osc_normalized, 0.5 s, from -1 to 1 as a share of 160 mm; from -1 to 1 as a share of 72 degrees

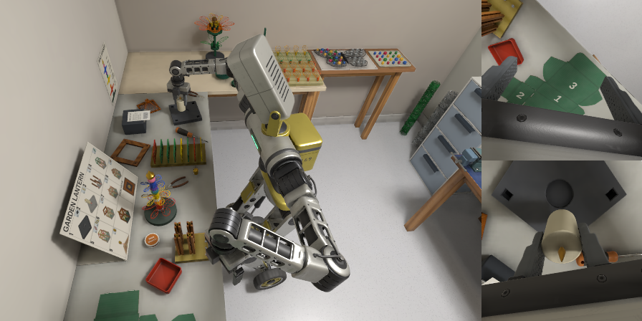R 312 -613 909, -1 1 -100, -87 49 1, 43. L 334 396 1141, 0 0 -100, -33 94 0, 110. Base. Camera 419 693 1925, -23 -61 -76, -96 29 5

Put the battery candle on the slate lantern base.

[-0.114, -0.134, -0.186, -0.003, -0.004, 0.020, 0.33, 0.000, 0.000, 0.000, 0.000, 0.000, 0.000, -1.00, 0.000, 0.000, 0.000]
